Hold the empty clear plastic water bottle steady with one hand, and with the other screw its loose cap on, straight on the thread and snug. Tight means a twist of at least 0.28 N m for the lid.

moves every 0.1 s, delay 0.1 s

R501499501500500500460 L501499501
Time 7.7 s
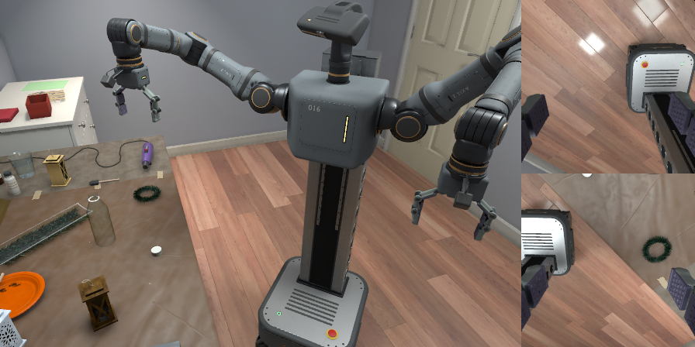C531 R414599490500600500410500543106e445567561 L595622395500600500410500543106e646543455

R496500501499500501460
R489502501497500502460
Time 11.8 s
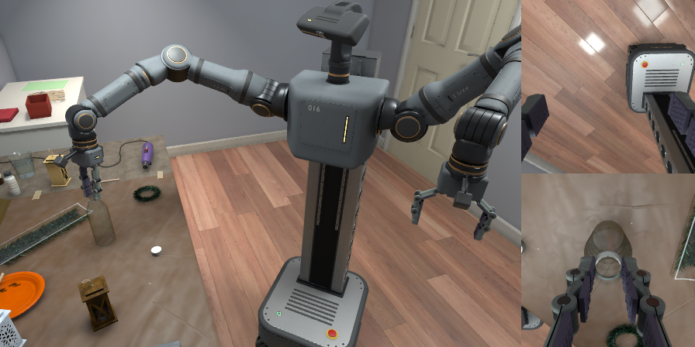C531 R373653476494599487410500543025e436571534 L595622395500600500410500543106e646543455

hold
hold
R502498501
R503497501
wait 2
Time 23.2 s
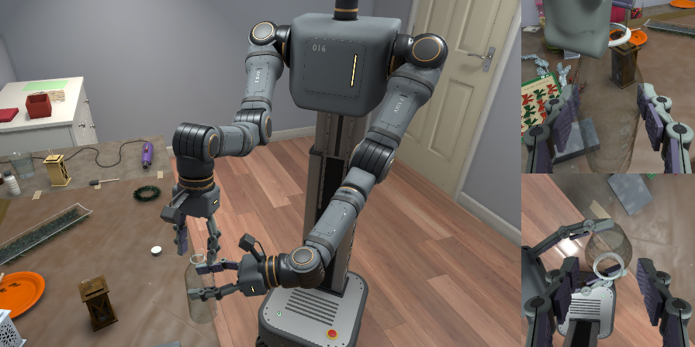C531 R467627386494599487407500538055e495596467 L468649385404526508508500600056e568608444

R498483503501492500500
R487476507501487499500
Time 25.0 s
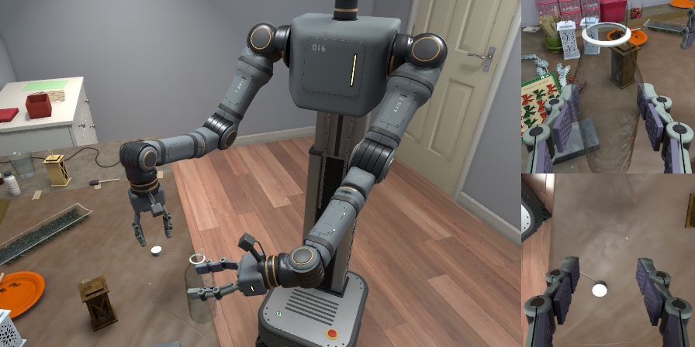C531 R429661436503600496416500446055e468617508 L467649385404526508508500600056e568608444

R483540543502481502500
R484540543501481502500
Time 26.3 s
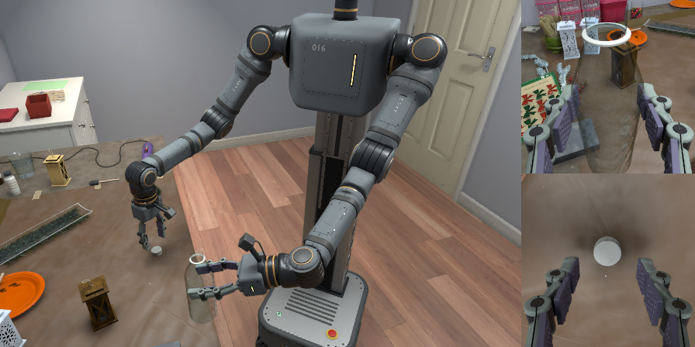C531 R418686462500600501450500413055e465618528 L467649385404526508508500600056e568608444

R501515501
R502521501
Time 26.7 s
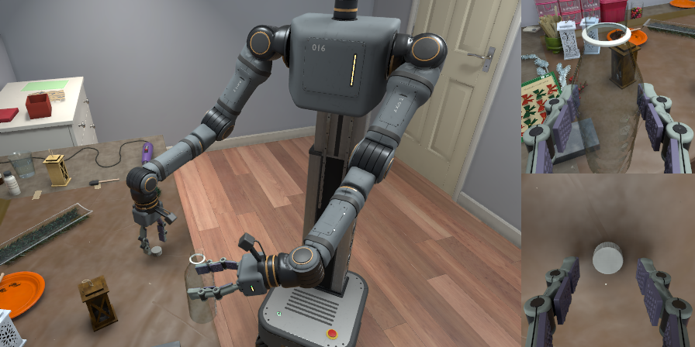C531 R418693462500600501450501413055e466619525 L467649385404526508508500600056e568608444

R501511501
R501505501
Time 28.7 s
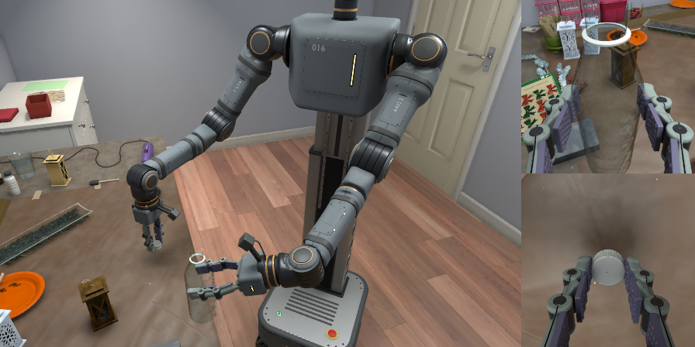C531 R421683456500600500468500405030e466619524 L467649385404526508508500600056e568608443

R520452459500481500500
R521453457500481500500
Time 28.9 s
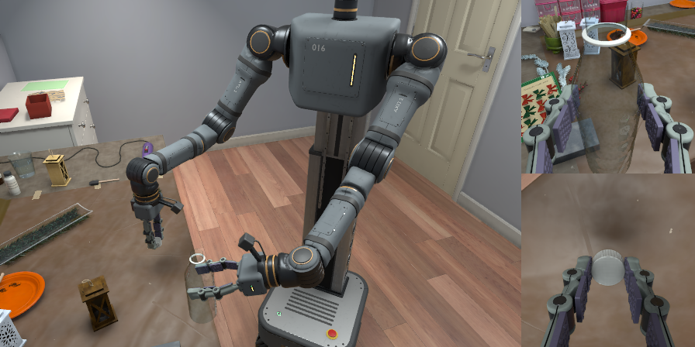C531 R424674449500600500480500402030e467619519 L467649385404526508508500600056e568608444

R521454457500481500500
R522455457500480500500
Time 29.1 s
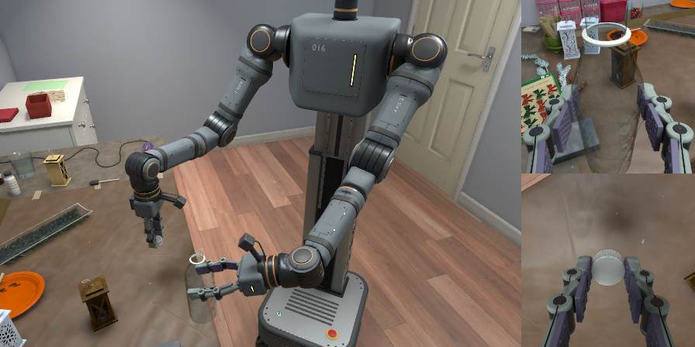C531 R428666441500600500492500400030e469618511 L467649385404526508508500600056e568608444

R522456457500480500500
R522456456500481500500
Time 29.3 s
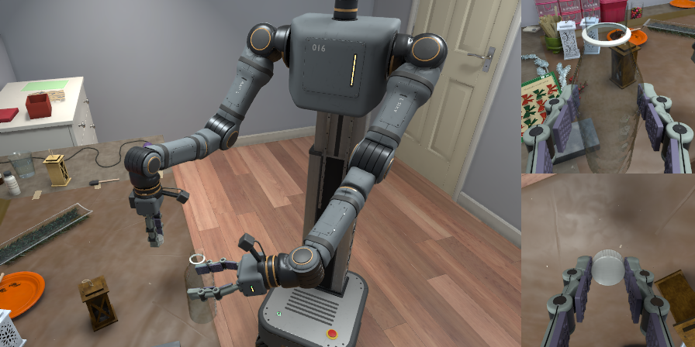C531 R431658433500600500505500400030e471616503 L467649385404526508508500600056e568608444

R522456456500481500500
R522455456500481500500
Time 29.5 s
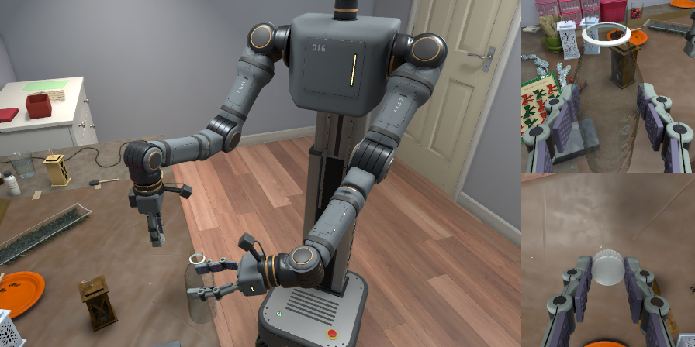C531 R435651425500600500516500401030e473613494 L467649385404526508508500600056e568608444

R522456456500481500500
R523456456500481500500
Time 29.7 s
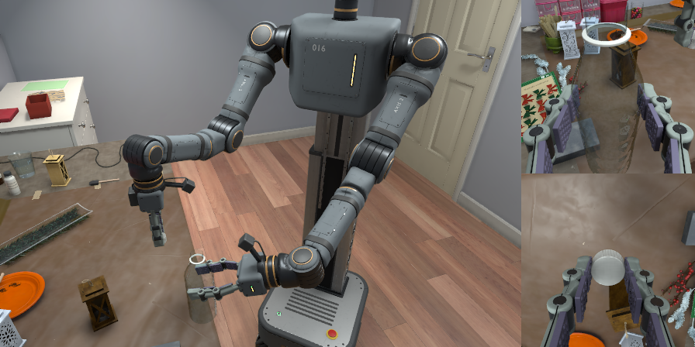C531 R439643417500600500528500404030e476609486 L467649385404526508508500600056e568608444

R525457456499481500500
R527458457499480500500
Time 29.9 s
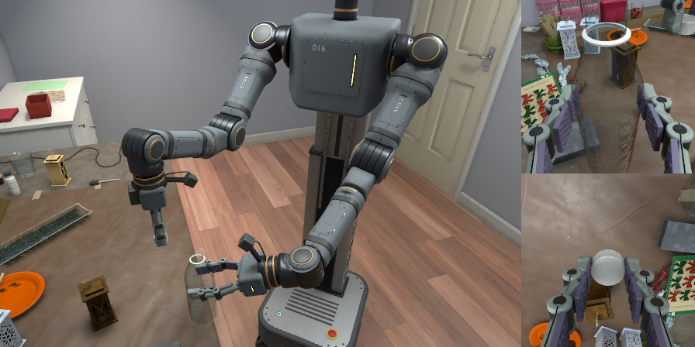C531 R443635409500600500539500408030e478603478 L467649385404526508508500600056e568608444

R530461457499480501500
R533464458499480501500
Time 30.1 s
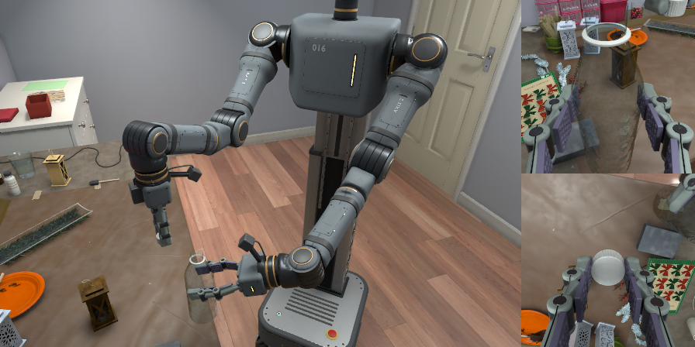C531 R448628401500600500551500414030e480596472 L467649385404526508508500600056e568608444

R537471462499481501500
R538478468499481500500
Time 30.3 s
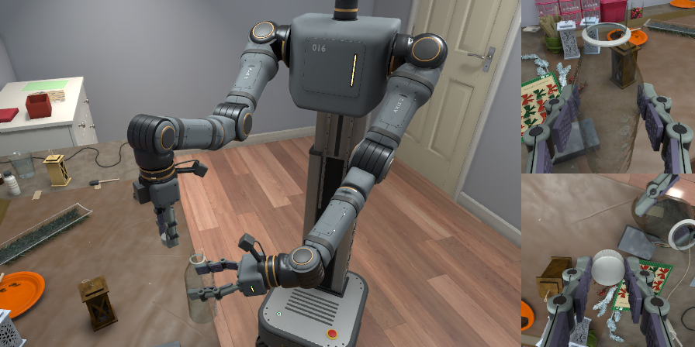C531 R454623393500600500561500421030e483589466 L467649385404526508508500600056e568608444

R535488477499481500500
R530495485500481500500
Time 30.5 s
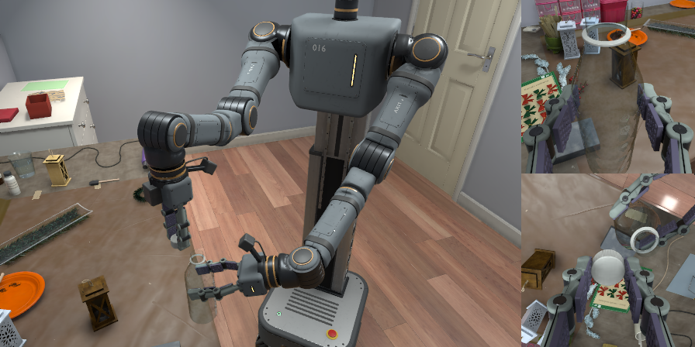C531 R460620388500600500570500428030e487584463 L468649385404526508508500600056e568608444

R522500492500484500500
R515501496500487500500
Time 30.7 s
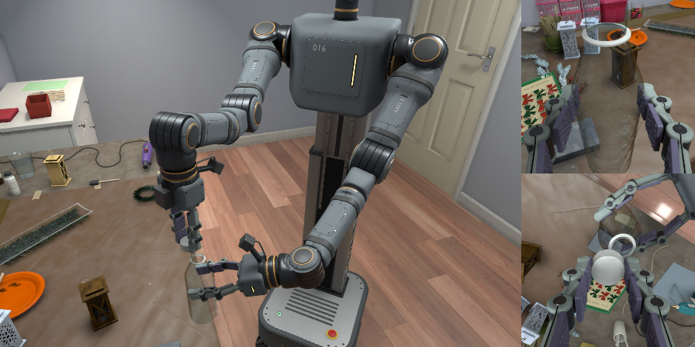C531 R465620386499600500577501437030e489583462 L468649385404526508508500600056e568608444

R508500499499492500500
hold
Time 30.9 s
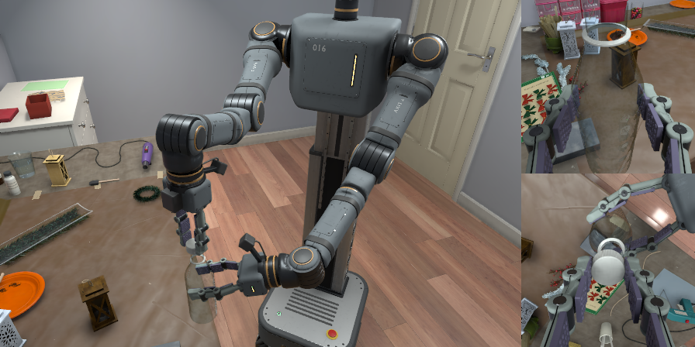C531 R467621385499600500581500442030e490583461 L468649385404526508508500600056e568608444

hold
R501499502
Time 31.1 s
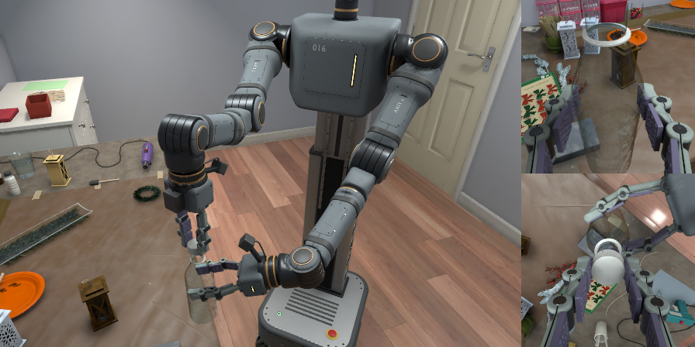C531 R467621385500600500582500442030e490583462 L468649385404526508508500600056e568608444

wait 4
R500499503
hold
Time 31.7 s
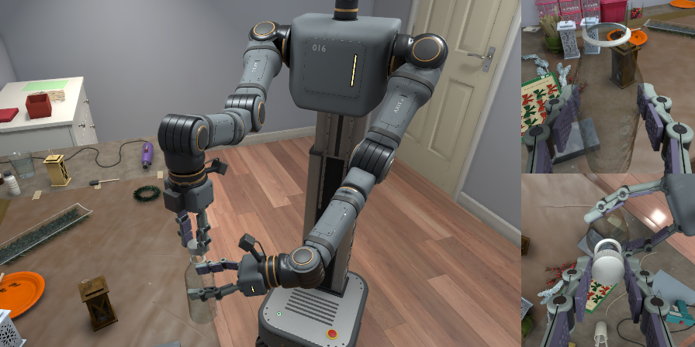C531 R467621385500600500582500442030e490583462 L468649385404526508508500600056e568608444

hold
hold
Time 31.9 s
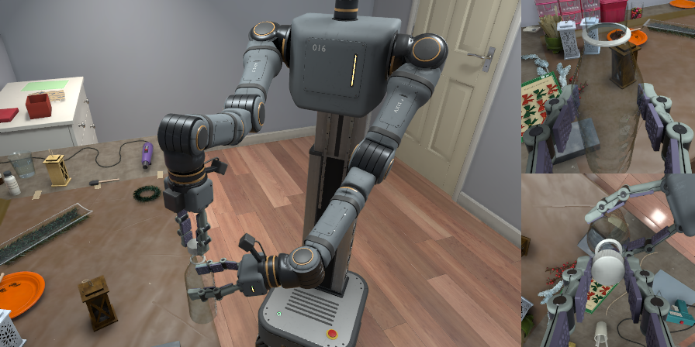C531 R467621385500600500582500442030e490584462 L468649385404526508508500600056e568608444

hold
R501500501
R502501502501500500500
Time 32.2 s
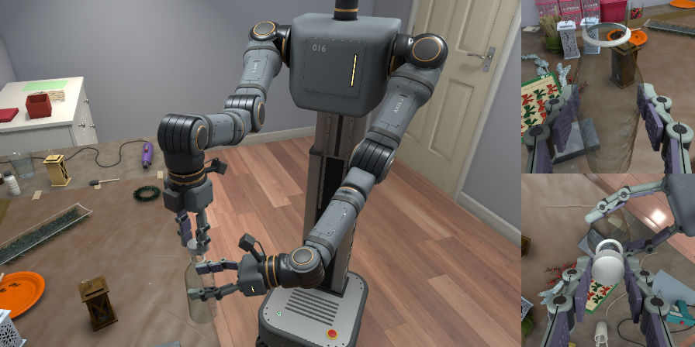C531 R467621385500600500582500442030e490584462 L468649385404526508508500600056e568608444

R502503502
R502504502
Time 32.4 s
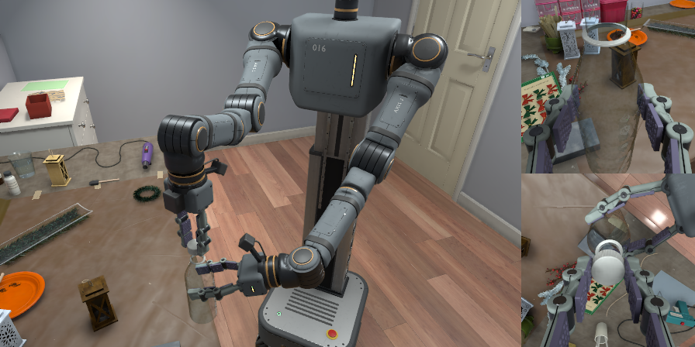C531 R467621385500600501582501442030e490583462 L468649385404526508508500600056e568608444

R501505502
R501506502
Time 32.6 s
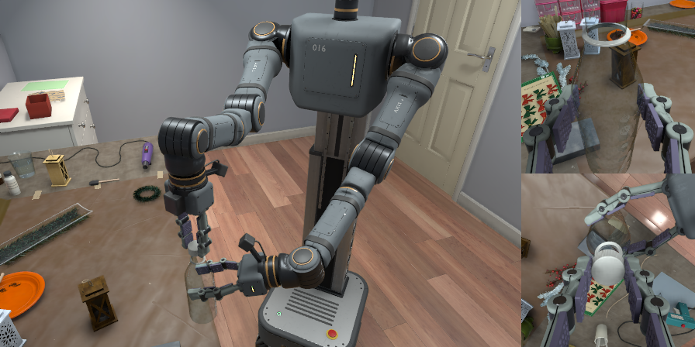C531 R467623385500600501582501442030e490583462 L468649385404526508508500600056e568608444

R501506502
R501506502
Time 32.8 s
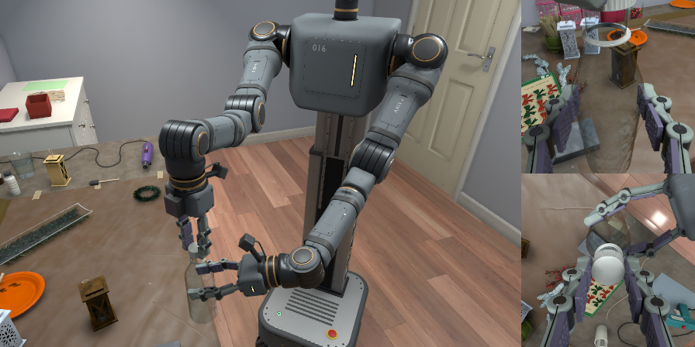C531 R467624385500600501582501442030e490584462 L468649385404526508508500600056e568608444

R501506502
R501506502
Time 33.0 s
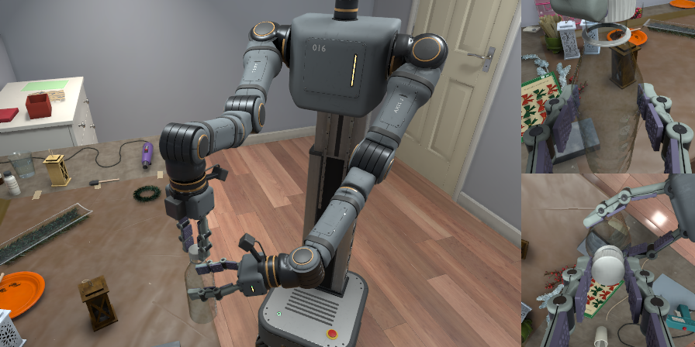C531 R467625385500600501582501442030e490585462 L468649385404526508508500600056e568608444

R501505501
R501503502
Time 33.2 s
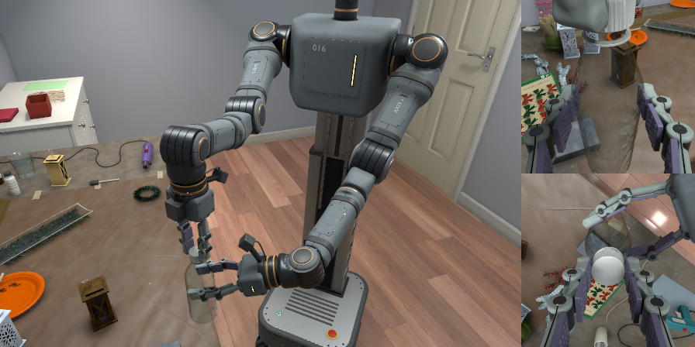C531 R467626385500600501582501442030e490585462 L468649385404526508508499600056e568608444

R501498502 L501498502
R501498502
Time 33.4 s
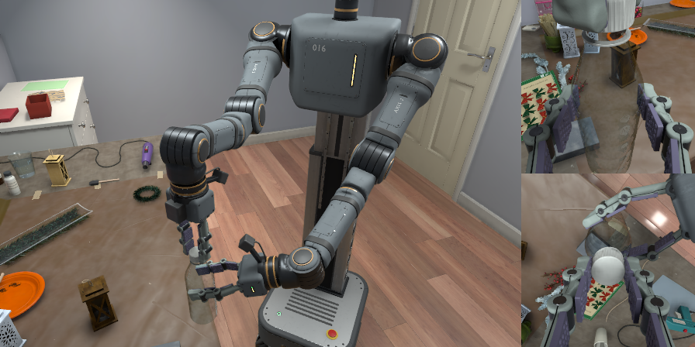C531 R467626385500600501582501442030e490585462 L468649385404526508508500600056e568608444

L502498502500500500500
hold
hold
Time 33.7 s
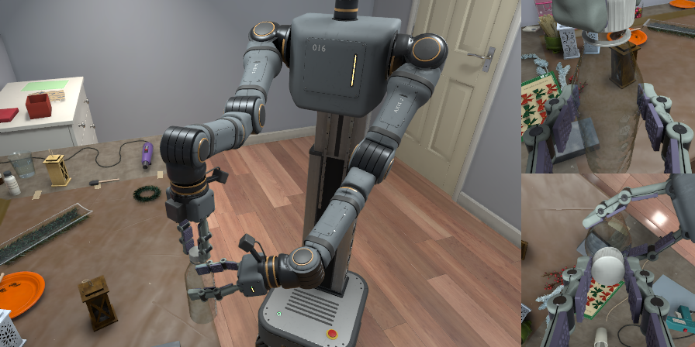C531 R467626385500600501582501442030e490585462 L468649385404526508508499600056e568608444

hold
R500499502500502500500
R500499502500519500500 L501498502
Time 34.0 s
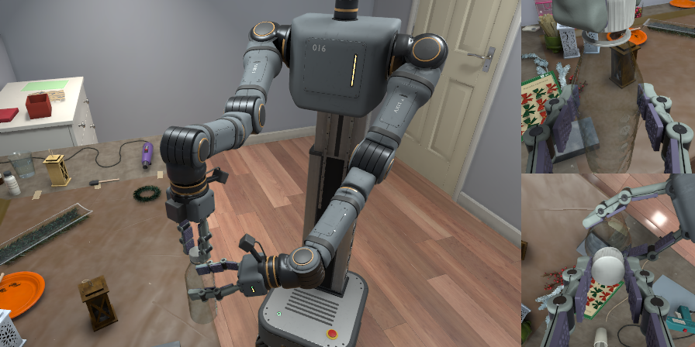C531 R467626385500600501581501442030e490585462 L468649385404526508508499600056e568608444

R500499502500540500500
R500500502500556500500
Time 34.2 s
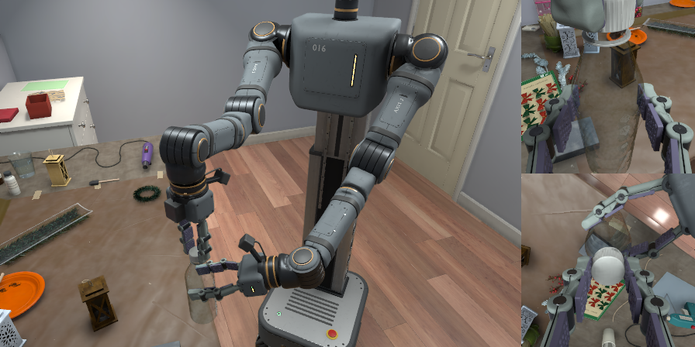C531 R467626385500600501568500426030e490585462 L468649385404527508508499600056e568608444

R501500502500563500500
R501500502500565501500
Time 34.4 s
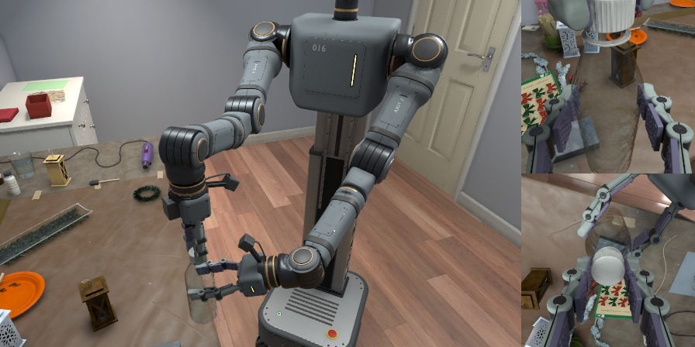C531 R467626385500600501535501406030e490585462 L468649385404527508508499600056e568608444

R501500502500566501500
R501500502500567501500
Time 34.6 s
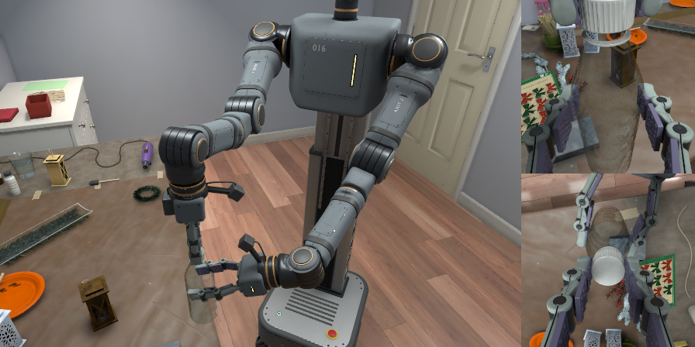C531 R467626386500600501495501400030e490585462 L468649385404527508508499600056e568608444

R501499503499567500500
R501499503499567500500
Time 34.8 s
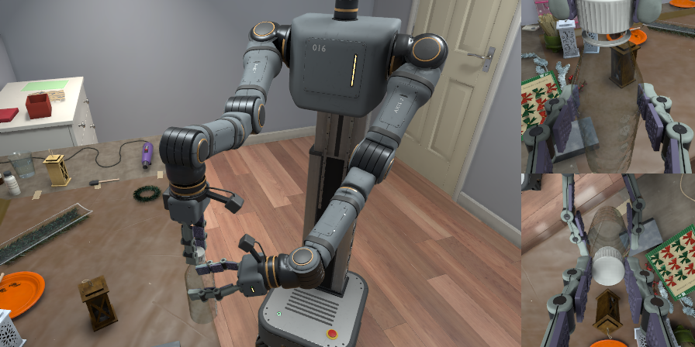C531 R467626386500600500455500411030e490585462 L468649385404527508508499600056e568608444

R501500503500566500500
R501500502500566500500
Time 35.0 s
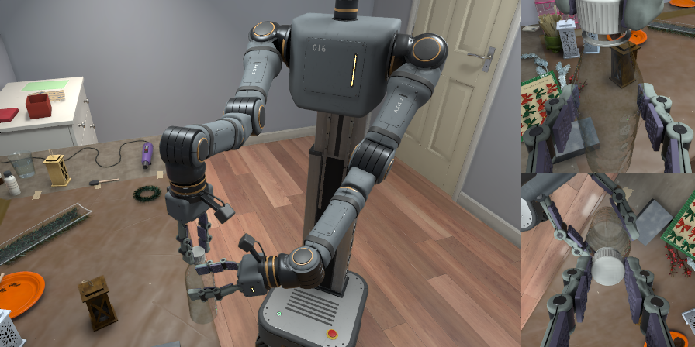C531 R467626386500600500423500436030e490586463 L468649385404527508508500600056e568608444

R502500502500566500500
R502500502500567500500
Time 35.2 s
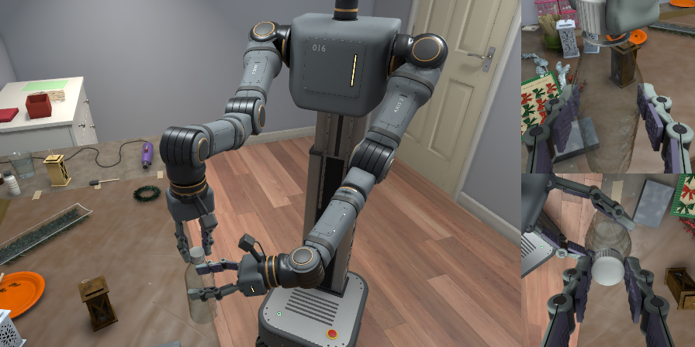C531 R467626386500600500404500472030e490586463 L468649385404527508508499600056e568608444

R502500502500567500500
R501500502500566500500
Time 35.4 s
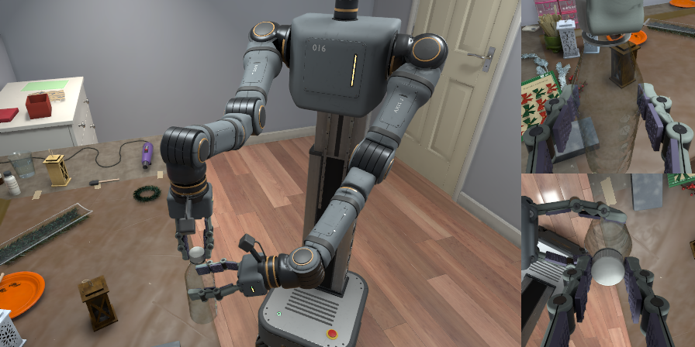C531 R467626386500600500401500513030e491586463 L468649385404526508508500600056e568608444

R501500502500566500500
R501500502500566500500
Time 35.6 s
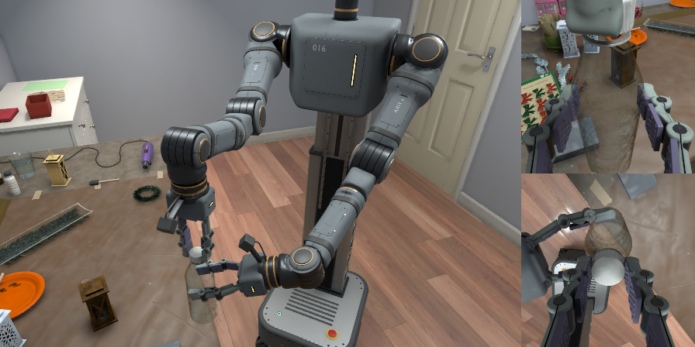C531 R467627386500600500414500551030e491586463 L468649385404527508508500600056e568608444

R501500501500567500500
R501500501500567500500
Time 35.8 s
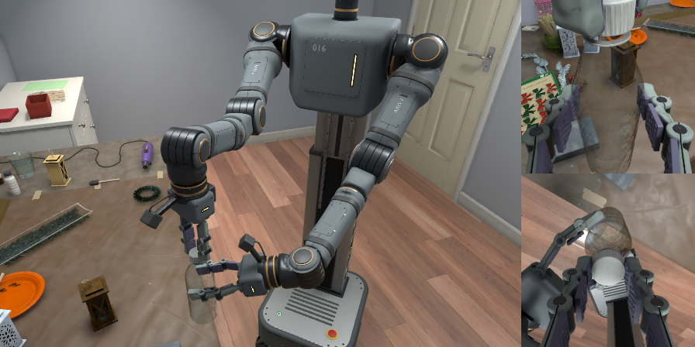C531 R467627386500600500442500581030e491586463 L468649385404527508508499600056e568608444

R501500501500566500500
R501499501500566500500
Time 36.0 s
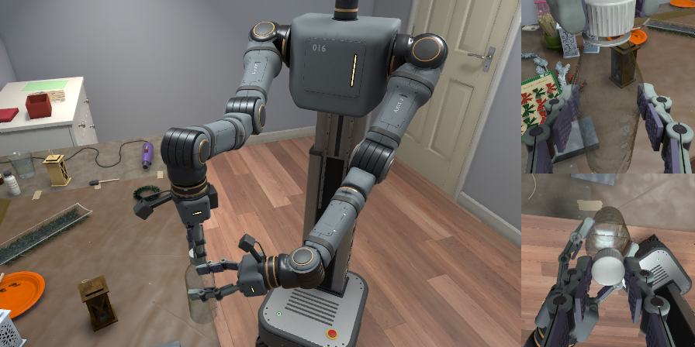C531 R467627386500600501479499598030e490585462 L468649385404527508508499600056e568608444

R501499501500565500500
R501499502499556500500
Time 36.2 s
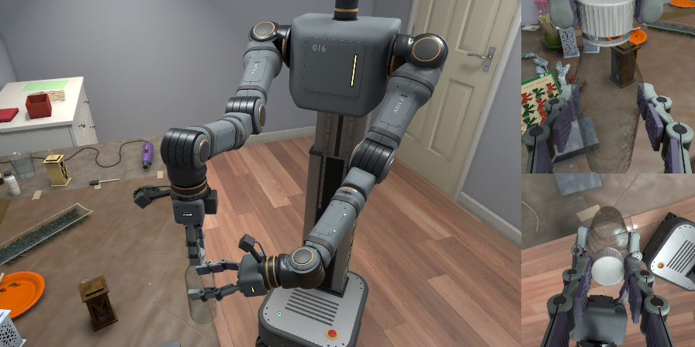C531 R467627385500600501520499598030e490585462 L468649385404527508508499600056e568608444

R501500502499544500500
R501500502500531500500
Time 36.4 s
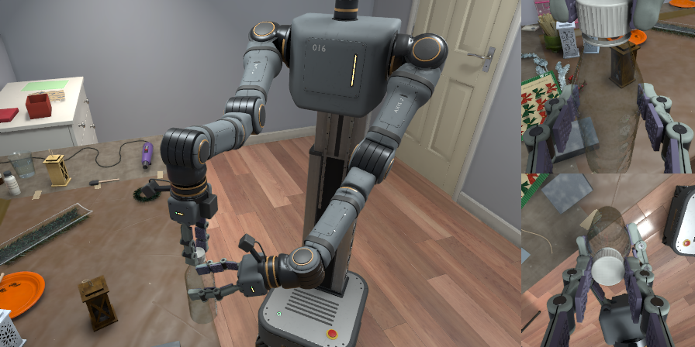C531 R467627386500600500547500588030e490585462 L468649385404527509509499600056e568608444

R501499501500521500500
R501499501500512500500
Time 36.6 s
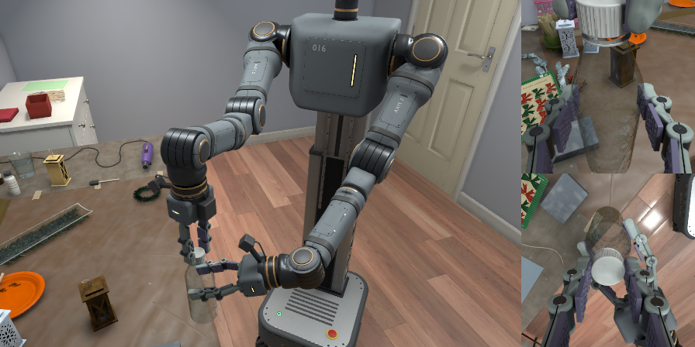C531 R467627386500600501560499580030e490585462 L468649385404527509509499600056e568607443

hold
hold
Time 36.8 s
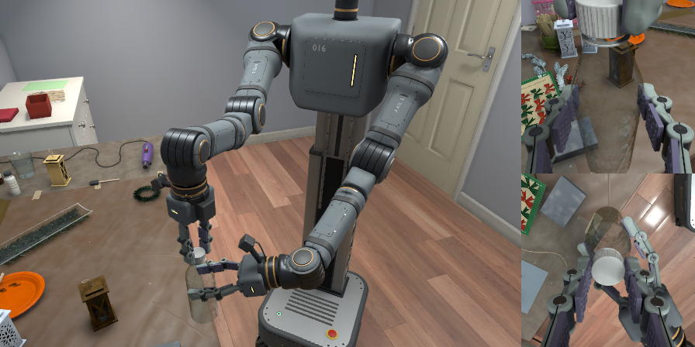C531 R467627385500600501562499578030e490585462 L468649385404527510510499600056e568607443

hold
L501498501499498500528
hold
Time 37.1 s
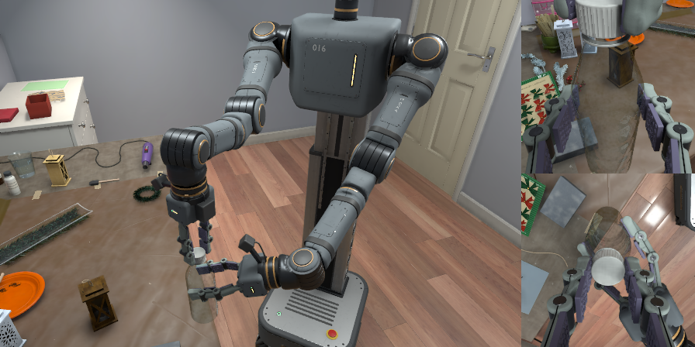C531 R467627385500600501562499578030e490585462 L468649385404527510510499599056e568607443

hold
hold
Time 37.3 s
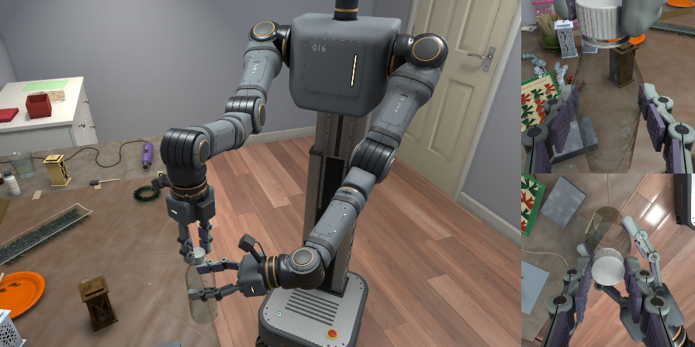C531 R467627385500600501564499577030e490585462 L468649385404527509509499600067e568607443

hold
hold
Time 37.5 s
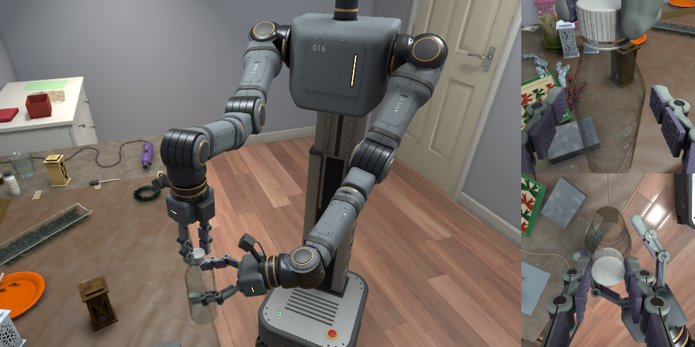C531 R467627385500600501564499577030e490585462 L468649385404527508509500600084e568608444

L502499502500500500522
R496498504 L506497501
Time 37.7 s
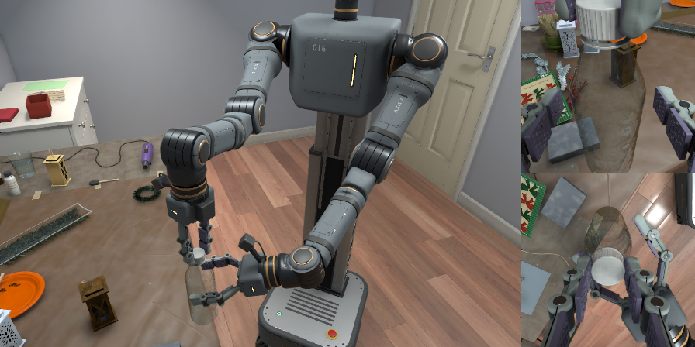C531 R467627385500600501564500577030e490585462 L468649385404527508508500600089e568608444

R491498507 L513495501
R481499512 L523492500
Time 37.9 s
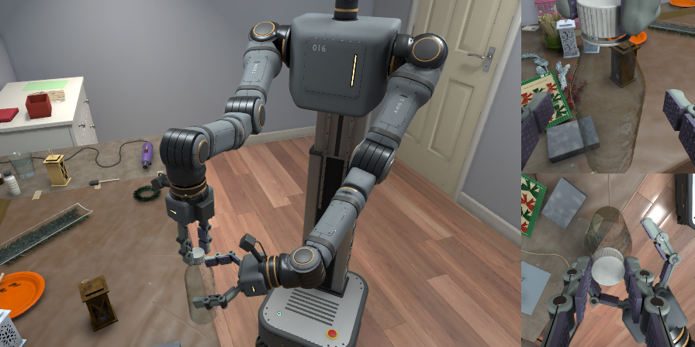C531 R465627386500600501564500577030e490585463 L470648385404527508509500600106e569609445

R474500517 L531490500
R465501523 L534490499
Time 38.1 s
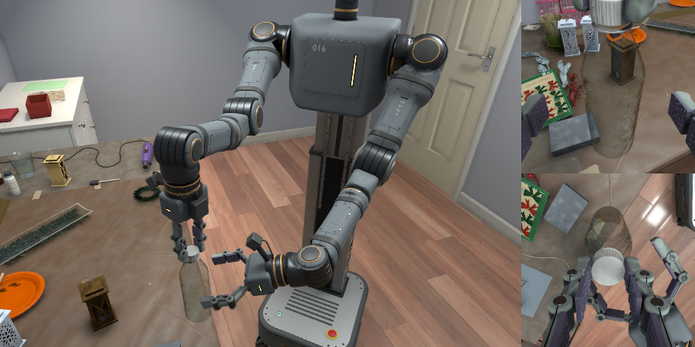C531 R461627388500600501564500577030e487587464 L474647385404527508508500600106e572613447

R458502529 L531490499
R452503535 L524492499
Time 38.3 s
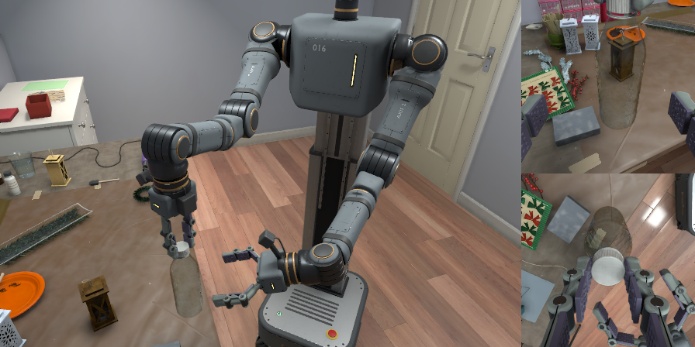C531 R454627393500600500563500577030e484590467 L480646384404527508508500600106e576616449

R449504539 L517494500
R449506542
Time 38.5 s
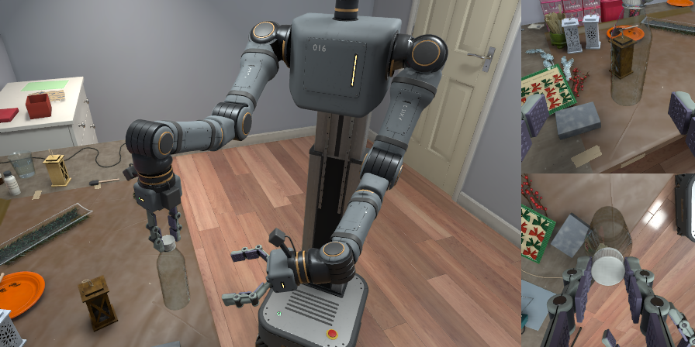C531 R445628399500600500564500577030e478593471 L484645384404527508508500600106e578617450

R450507543
R451507544
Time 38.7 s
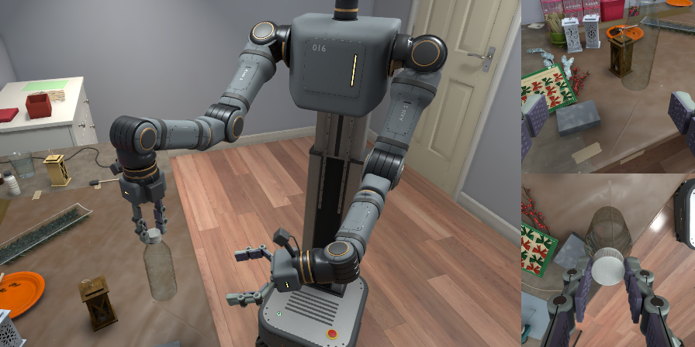C531 R436630407500600500563500577030e473596476 L484645384404527508508500600106e578618450

R452507545 L501498501
R453507546
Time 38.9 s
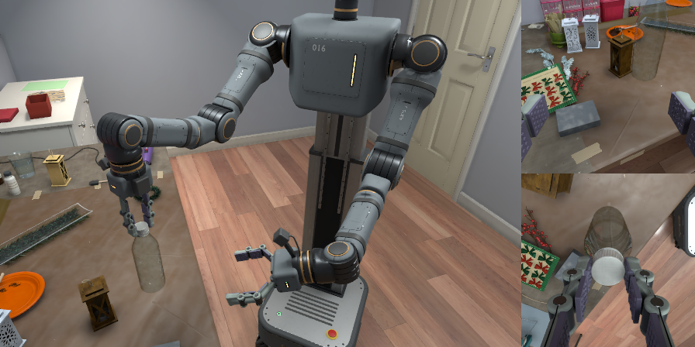C531 R427631415500600500563500577030e467598481 L484645384404527508509500600106e578618450

R454507547
R455506547
